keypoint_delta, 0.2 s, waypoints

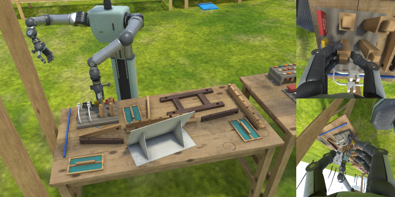R -836 872 1766, 41 82 -40, 32 29 90, 49, tips 0 -34 145, 23 33 146, 0 33 146, -23 33 146. L -426 1111 1547, 1 100 0, 17 0 -98, 28, tips 0 19 145, 23 -16 146, 0 -27 148, -23 -16 146. Base. Camera 1251, -3 59 81, 100 6 0

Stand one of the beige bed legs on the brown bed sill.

R500499500499499496502502504t500500500i500500500m500500500r500500500 L500469501498500514503499485t500498499i500498500m500513497r500498501 B500500500
